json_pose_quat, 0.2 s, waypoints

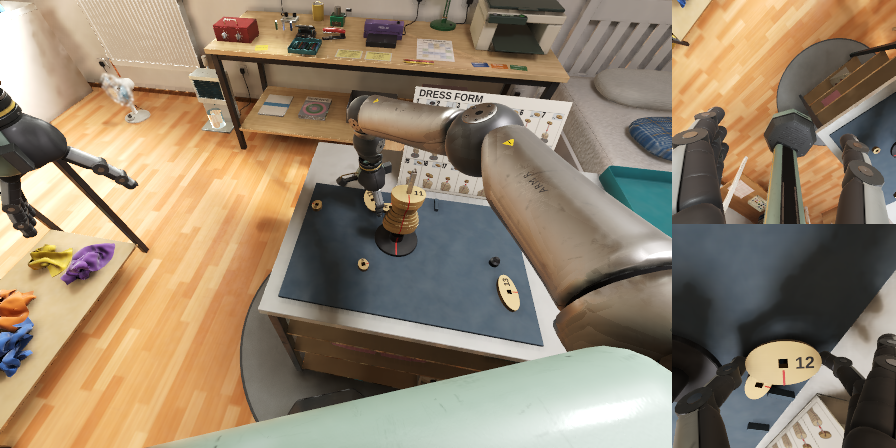R 666 -234 33, 7 -16 -98, 99 11 6, 82, tips 0 -52 145, 23 100 132, 0 48 147, -23 99 132. L 496 344 331, 1 0 -100, 40 -92 0, 126, tips 0 76 145, 23 -74 147, 0 -74 147, -23 -74 147. Base. Camera 99 -13 679, 60 -11 -79, -19 -98 0
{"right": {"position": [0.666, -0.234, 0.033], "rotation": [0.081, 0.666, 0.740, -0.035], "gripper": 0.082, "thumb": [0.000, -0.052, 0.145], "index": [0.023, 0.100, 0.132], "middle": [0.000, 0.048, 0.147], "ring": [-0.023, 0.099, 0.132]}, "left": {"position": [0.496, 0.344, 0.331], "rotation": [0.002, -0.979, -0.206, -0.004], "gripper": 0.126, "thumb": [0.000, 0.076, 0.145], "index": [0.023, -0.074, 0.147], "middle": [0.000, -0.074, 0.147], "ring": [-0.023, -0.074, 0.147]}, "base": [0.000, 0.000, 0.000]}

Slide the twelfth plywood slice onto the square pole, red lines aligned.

{"right": {"position": [0.673, -0.236, 0.070], "rotation": [0.083, 0.639, 0.764, -0.036], "gripper": 0.067, "thumb": [0.000, -0.044, 0.145], "index": [0.023, 0.094, 0.137], "middle": [0.000, 0.037, 0.147], "ring": [-0.023, 0.093, 0.137]}}
